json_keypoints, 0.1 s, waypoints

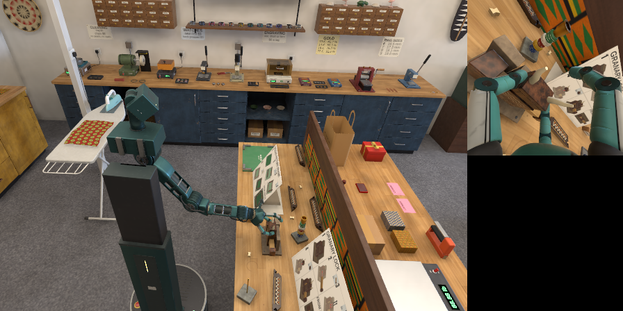R 80 -652 158, 3 -85 -52, -87 -28 40, 75, tips 0 -43 152, 46 27 152, -36 21 152. Base. Camera -1012 -516 1411, 80 7 -59, 11 -99 3
{"arm": {"points": [76.9, -549.8, 220.8, 122.0, -638.8, 139.0, 38.9, -665.2, 177.3], "thumb": [0.0, -42.7, 152.1], "index": [46.2, 26.7, 152.4], "middle": [-36.0, 20.8, 151.8]}, "base": [0.0, 0.0, 0.000]}

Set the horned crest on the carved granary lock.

{"arm": {"points": [77.1, -549.0, 220.6, 115.6, -639.3, 140.7, 45.3, -662.0, 173.2], "thumb": [0.0, -41.2, 152.1], "index": [46.3, 27.1, 152.4], "middle": [-35.1, 20.8, 151.8]}, "base": [0.0, 0.0, -0.001]}
